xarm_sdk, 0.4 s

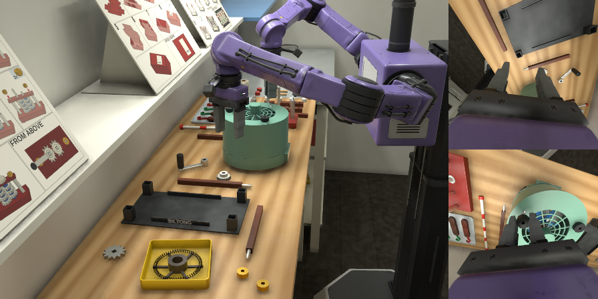R 429 -72 210, 0 0 -100, -28 96 0, 26. L 544 308 232, 0 0 -100, 79 -61 0, 55. Base. Camera 467 1473 704, 7 -91 -41, -100 -6 -3
right.set_servo_cartesian([429.1, -71.8, 210.0, -179.9, -0.1, -163.6])
right.set_gripper_position(231)
left.set_servo_cartesian([544.3, 307.5, 232.4, 179.8, 0.1, 52.1])
left.set_gripper_position(495)
base.move(0.0, 0.0, 0.0)

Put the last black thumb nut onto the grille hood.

right.set_servo_cartesian([428.6, -71.0, 182.2, -180.0, -0.1, -163.6])
right.set_gripper_position(0)
left.set_servo_cartesian([544.6, 307.3, 232.3, 179.8, 0.1, 52.1])
